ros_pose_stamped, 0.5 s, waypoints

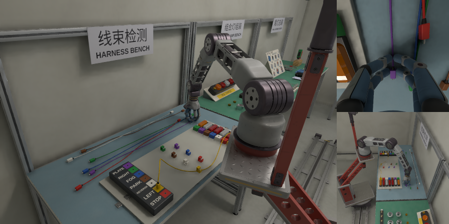R 569 -523 815, -1 -2 -100, 93 -37 -1, 1, tips 18 -8 147, 18 9 147, -18 14 147, -18 -14 147. Base. Camera 236 792 1527, 33 -84 -44, -93 -38 3
pose: {position: {x: 0.5691, y: -0.5228, z: 0.8155}, orientation: {x: 0.828, y: 0.561, z: -0.013, w: 0.005}}
gripper: {position: 0.0010}
thumb: {thumb_x: 0.0185, thumb_y: -0.0081, thumb_z: 0.1469}
index: {index_x: 0.0184, index_y: 0.0089, index_z: 0.1467}
middle: {middle_x: -0.0184, middle_y: 0.0140, middle_z: 0.1468}
ring: {ring_x: -0.0184, ring_y: -0.0141, ring_z: 0.1469}
base: {forward: 0.0000, left: 0.0000, turn_left: 0.000}

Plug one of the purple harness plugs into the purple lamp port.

pose: {position: {x: 0.5689, y: -0.5227, z: 0.8123}, orientation: {x: 0.828, y: 0.561, z: -0.014, w: 0.006}}
gripper: {position: 0.0000}
thumb: {thumb_x: 0.0185, thumb_y: 0.0001, thumb_z: 0.1466}
index: {index_x: 0.0184, index_y: 0.0001, index_z: 0.1469}
middle: {middle_x: -0.0184, middle_y: 0.0127, middle_z: 0.1462}
ring: {ring_x: -0.0184, ring_y: -0.0129, ring_z: 0.1463}
